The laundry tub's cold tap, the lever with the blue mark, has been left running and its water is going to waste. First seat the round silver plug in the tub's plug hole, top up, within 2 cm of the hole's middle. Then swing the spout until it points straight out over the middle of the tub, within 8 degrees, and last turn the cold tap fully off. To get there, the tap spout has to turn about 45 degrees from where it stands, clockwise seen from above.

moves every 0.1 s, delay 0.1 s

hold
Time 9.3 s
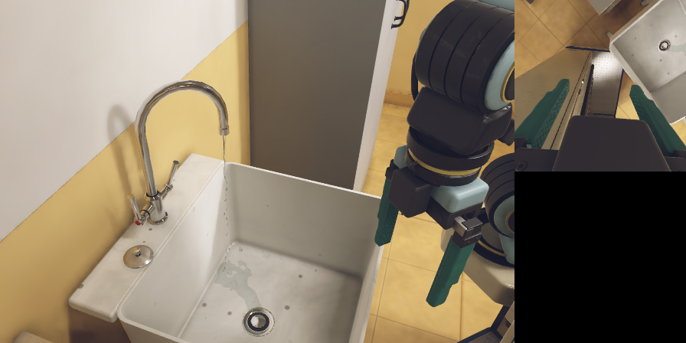C539 R543595333500600500458500591080e616520385

hold
R500499501
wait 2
R500500500
R498502502500501500460
R492506507500502501460
R483512514500503503460
R474520522500505504463
R467525527500507504500
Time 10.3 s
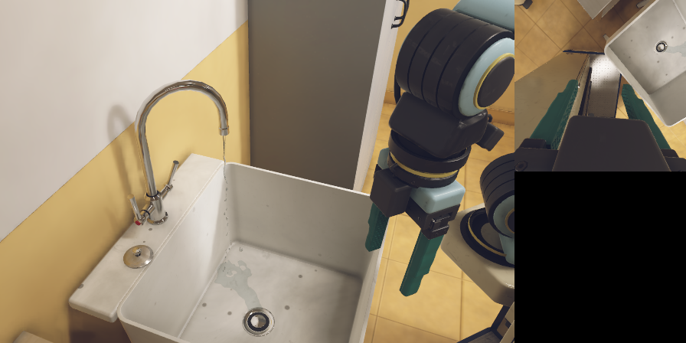C539 R536600338497600500463498593048e613520386

R463528531500508505500
R462528531499508506500
R462528531499508506500
R461528531500508506500
R461529532500509506500
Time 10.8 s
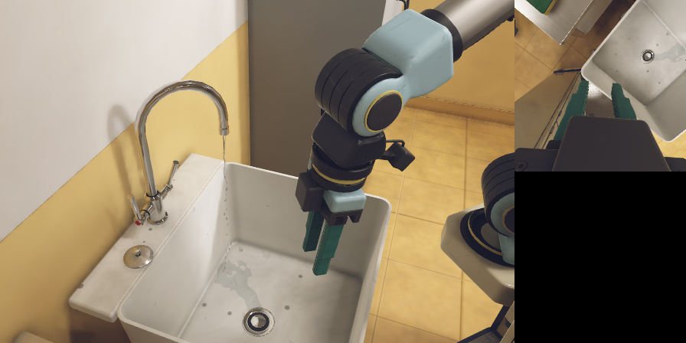C539 R516616355488599501477496597029e600520390

R462528531500509506500
R462528531500508506500
R461528532500508506500
R461528532500509506500
R462528531500509507500
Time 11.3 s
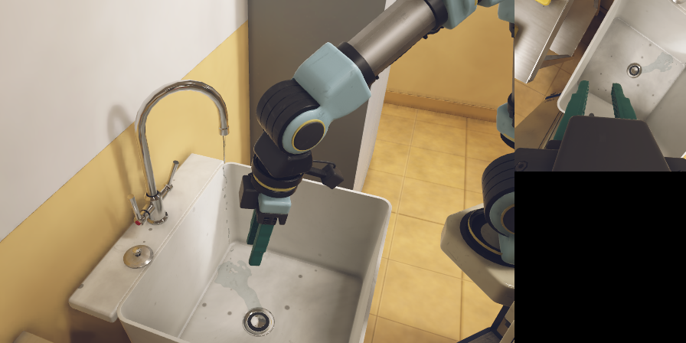C539 R495631371479598503493495600029e582524397

R462528531500508507500
R462528531500508506500
R461528531500509506500
R461528532500509506500e466518510
R461527532500508507500e467520509
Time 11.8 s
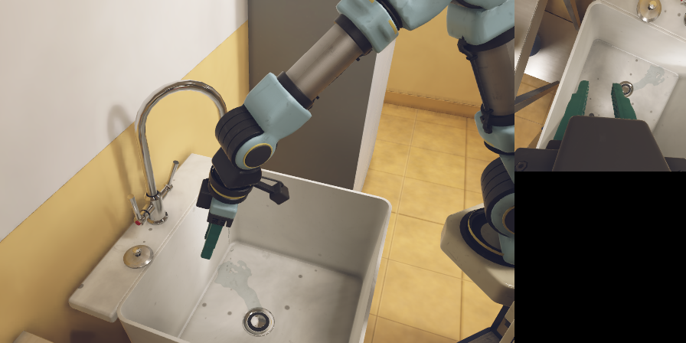C539 R476646386470595506507496600029e567531401

R461527532500508507500
R461527531500508506500
R461527531500509506500
R461528532500509506500
R462527531500508506500
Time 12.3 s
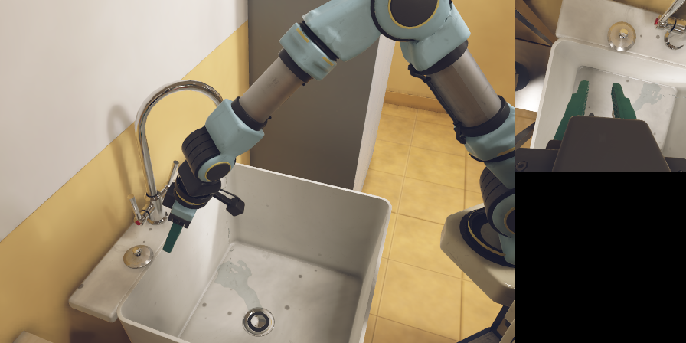C539 R456661403462592511523498597029e550542405

R464525530500508506500
R468522525501507505500
R476516518501505504500
R485508511500503503500
R494502506
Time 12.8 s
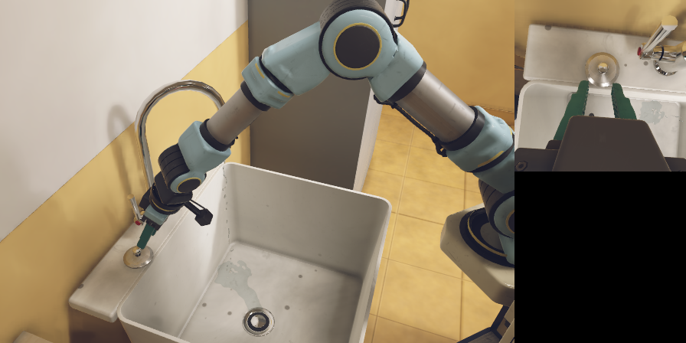C539 R439673416457589516534500594029e535557406

hold
hold
hold
hold
hold
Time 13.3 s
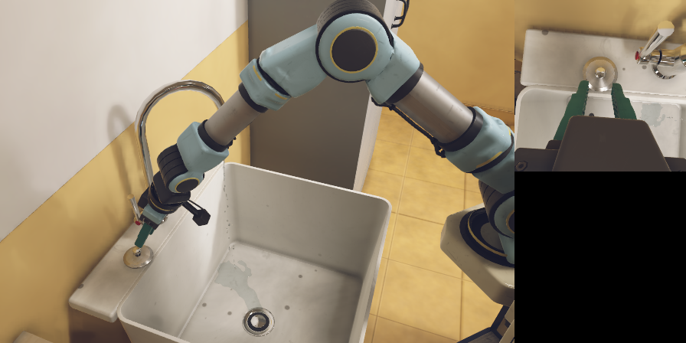C539 R439674417456588516535500594029e535558406

R501498499
hold
hold
hold
hold
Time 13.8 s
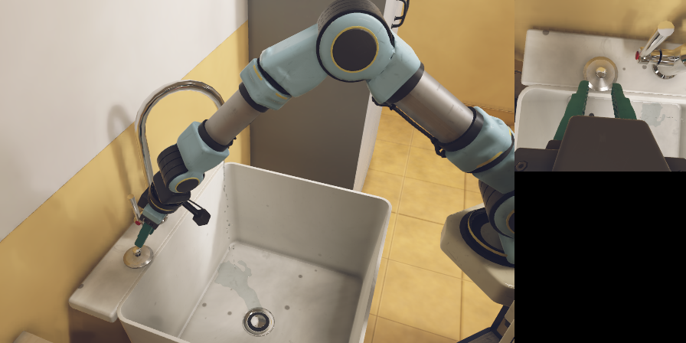C539 R439673417456588516535500594029e535557406

hold
hold
hold
hold
hold
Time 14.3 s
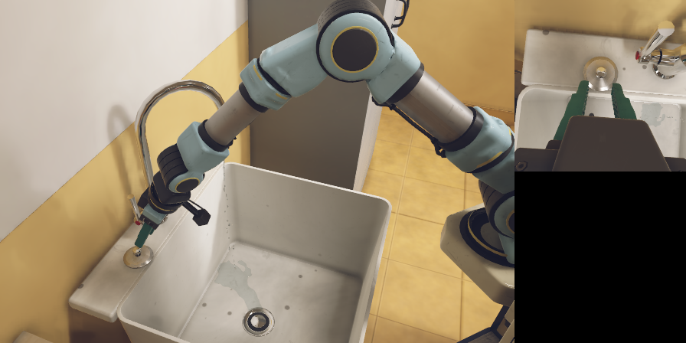C539 R439673417456588516535500594029e535558406

hold
hold
hold
R497505502
R493512504
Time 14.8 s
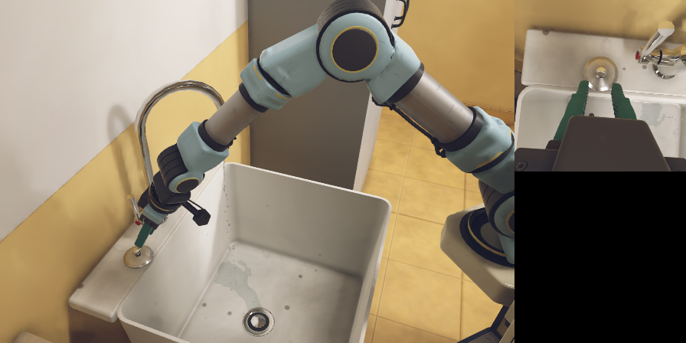C539 R439674417456588516535500594029e535558406

R490520505
R488524506
R488523505
R491517504e490517505
R493513503
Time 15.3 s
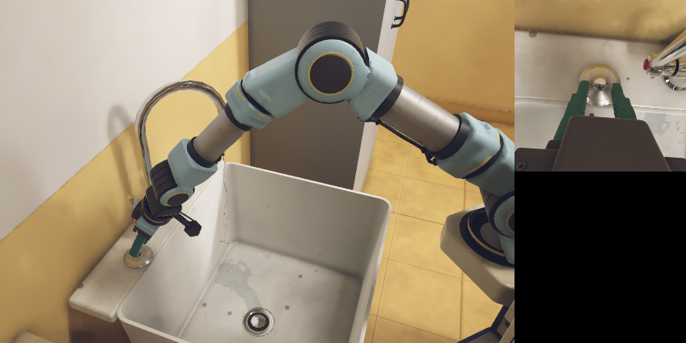C539 R433686419457589516535500594029e527569408

R494512503
R497507501
hold
hold
hold
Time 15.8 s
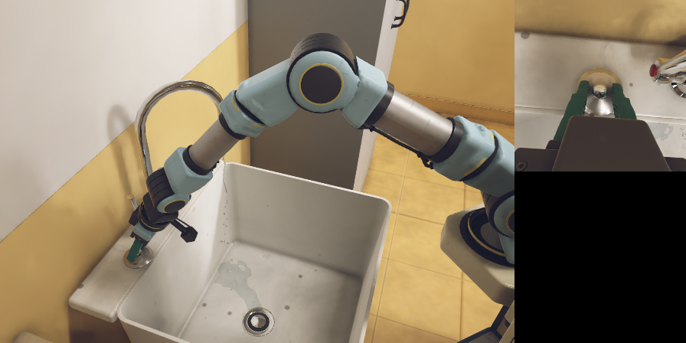C539 R431689420456588516535500594029e525572408

hold
hold
hold
R500499500
hold
